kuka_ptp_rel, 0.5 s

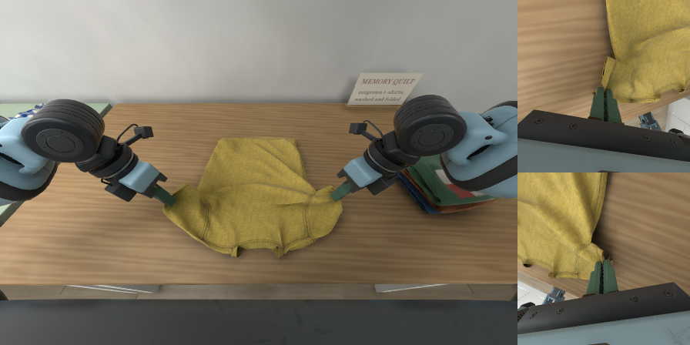R joints 109 57 -75 125 93 -83 38, 428 -192 866, 0 27 -96, 47 -85 -24, 3. L joints 107 62 -72 128 95 -83 40, 412 213 869, 0 -28 -96, -42 -87 26, 3. Torso joints 333. Base. Head 0 52. Camera 213 0 1226, 62 0 -79, 0 -100 0

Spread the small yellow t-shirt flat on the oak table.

R: PTP_REL {A1 -0.60, A2 2.56, A3 0.94, A4 0.61, A5 1.40, A6 1.08, A7 -2.06}
R: GRIP(5.0)
L: PTP_REL {A1 -0.78, A2 2.76, A3 0.98, A4 -0.03, A5 1.51, A6 1.45, A7 -2.90}
L: GRIP(4.6)
